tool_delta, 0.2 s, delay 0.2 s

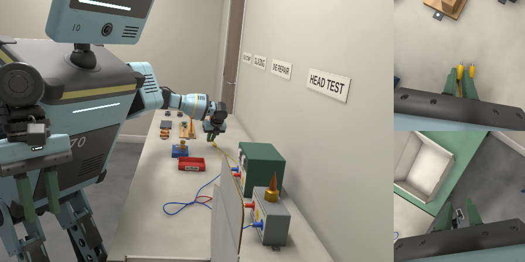R -237 297 481, 19 97 -17, -67 0 -74, 28. L 112 520 1654, -15 87 47, 96 1 28, 13. Base. Camera 1367, 2 28 96, 100 -8 0

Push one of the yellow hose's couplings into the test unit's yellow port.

R500500500 L498522385487498524487 B500500500
